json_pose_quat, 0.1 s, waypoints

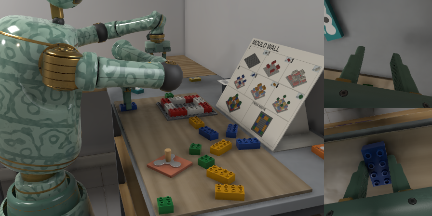R 358 54 32, 0 -1 -100, 4 100 -1, 30. L 575 284 111, 0 -1 -100, 99 -14 1, 41. Base. Camera 63 -1149 459, 32 88 -34, 93 -35 -3
{"right": {"position": [0.358, 0.054, 0.032], "rotation": [0.000, 0.020, 1.000, -0.004], "gripper": 0.030}, "left": {"position": [0.575, 0.284, 0.111], "rotation": [0.004, 0.754, 0.657, -0.001], "gripper": 0.041}, "base": [0.000, 0.000, 0.000]}

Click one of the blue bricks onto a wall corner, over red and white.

{"right": {"position": [0.380, 0.056, 0.069], "rotation": [-0.003, 0.026, 1.000, -0.003], "gripper": 0.001}, "left": {"position": [0.576, 0.283, 0.112], "rotation": [-0.002, 0.753, 0.658, 0.001]}}
